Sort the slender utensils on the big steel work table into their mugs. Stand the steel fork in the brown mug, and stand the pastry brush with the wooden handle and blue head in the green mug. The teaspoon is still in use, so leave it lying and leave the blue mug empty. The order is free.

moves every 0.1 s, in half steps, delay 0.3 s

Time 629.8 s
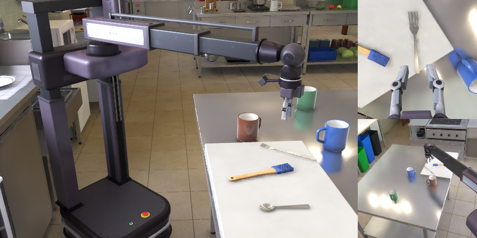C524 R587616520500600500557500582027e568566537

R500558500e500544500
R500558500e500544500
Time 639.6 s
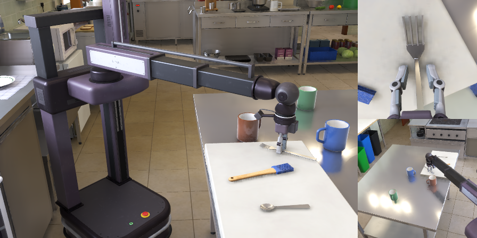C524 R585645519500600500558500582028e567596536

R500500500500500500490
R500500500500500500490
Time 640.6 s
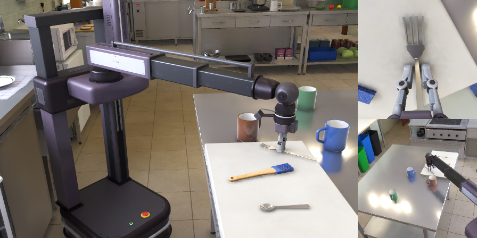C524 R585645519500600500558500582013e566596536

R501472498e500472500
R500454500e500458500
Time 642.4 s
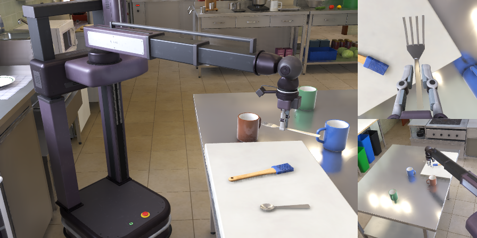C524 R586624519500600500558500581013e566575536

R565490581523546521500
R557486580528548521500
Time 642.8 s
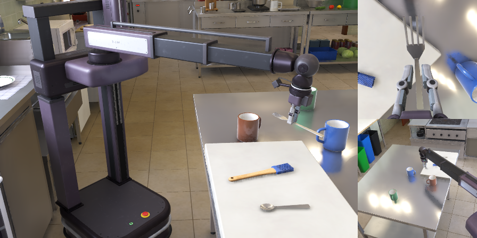C524 R597623532489599513576500564013e580575541

R516476562533550510500
R504472556534550508500
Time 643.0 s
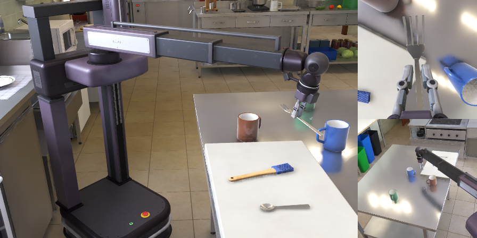C524 R603622541485596525587500550013e588575543

R491470551534550506500
R478468545534550502500
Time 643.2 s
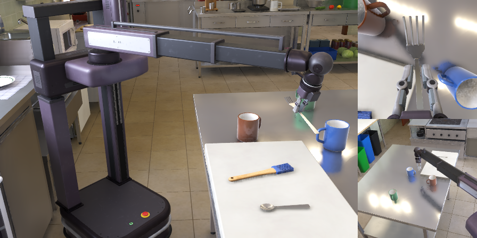C524 R606620548487591538595500533013e592575544

R465464539536552498500
R454462534535552496500
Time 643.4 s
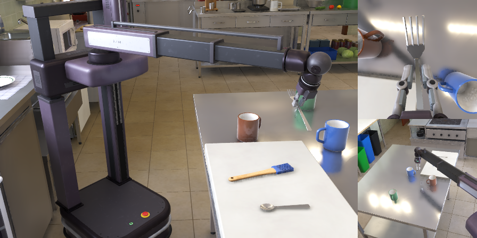C524 R606617554492586551599500514013e591575544

R440460528534550493500
R429456523533550490500
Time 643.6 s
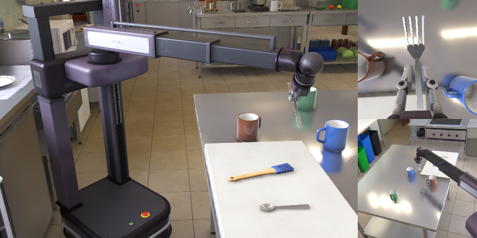C524 R604613559503579562600500496013e585575544

R417454516532548486500
R407454512529548484500
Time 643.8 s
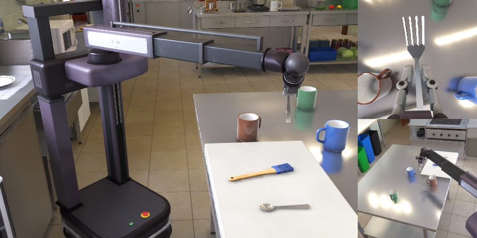C524 R598609562517570569597500476013e574575544

R412460507524542484500
R425468502519532487500
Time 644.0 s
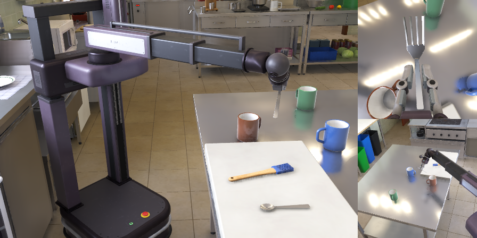C524 R590605564533560573591500459013e559575545

R444478499513522490500
R461484498507514494500
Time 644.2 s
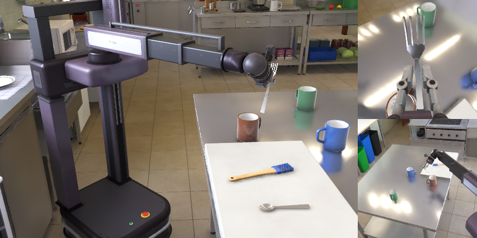C524 R580600565549551571582500443013e542575548

R478490499503508497500
hold
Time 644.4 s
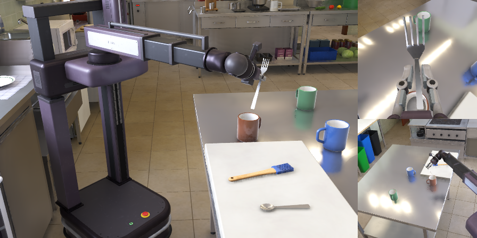C524 R572597566559544568576500435013e529575550

hold
hold
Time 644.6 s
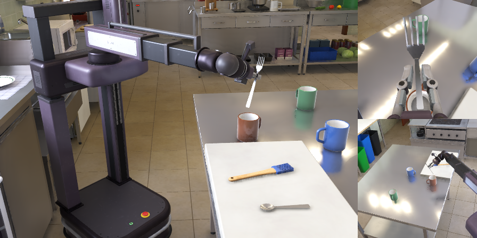C524 R569595565563541566573500431013e522575552

R500506500e500508500
R500518500e500520500
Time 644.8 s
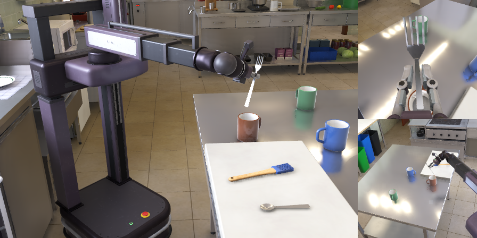C524 R568595565563541566572500431013e520575552

R500532500e498534499
R500544500e500540500
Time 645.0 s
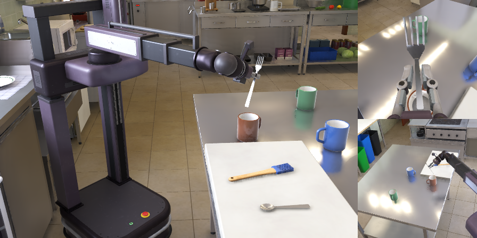C524 R568595565563541566572500431013e521575552

R500554500e501544503
R500556500e501544503
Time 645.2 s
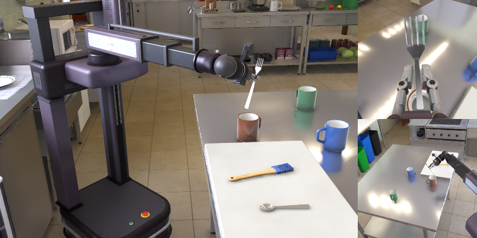C524 R568598565563541566572500431013e521577552

R500554500e501544503
R500552500e500544500
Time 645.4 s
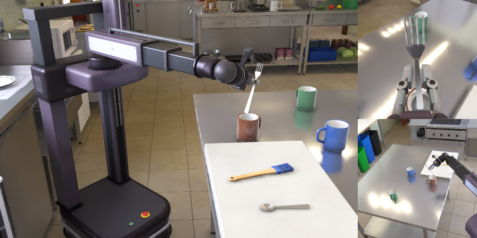C524 R568603565563541566572500431013e521581552

R500550500e500544500
R500550500e500544500
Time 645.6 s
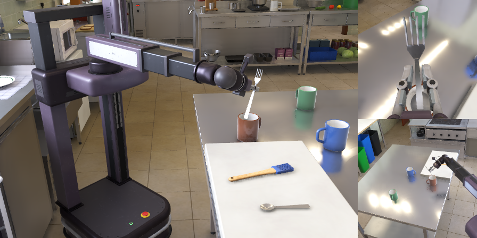C524 R568608565562542566572500431013e521586552

R500550500e500544500
R500550500e500544500
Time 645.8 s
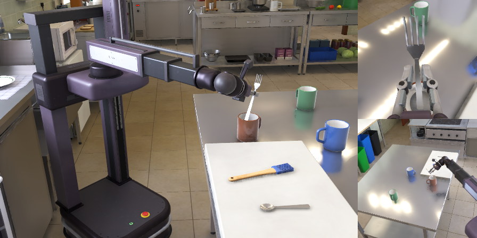C524 R568613565562543566572500431013e521591552

R500546500e500544500
R500538500e498544499
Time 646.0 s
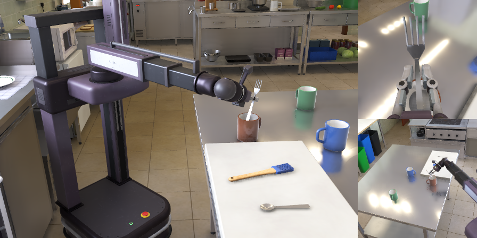C524 R568618565562542566572500431013e521596552

R500524500e498530499
hold
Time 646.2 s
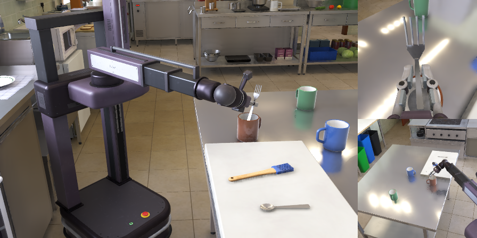C524 R568623565562542566572500431013e521601552

hold
R499500497500500500529
